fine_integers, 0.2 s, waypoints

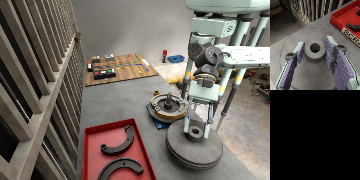R 724 352 89, 66 44 -61, 56 -83 0, 42. Base. Camera 1026 495 427, -44 -70 -55, -83 55 -3
72409,35196,8855,-24997,-7616,-12290,4231,0,0,0

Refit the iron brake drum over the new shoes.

71364,32741,14056,-25114,-7010,-12601,3286,-4,-24,0
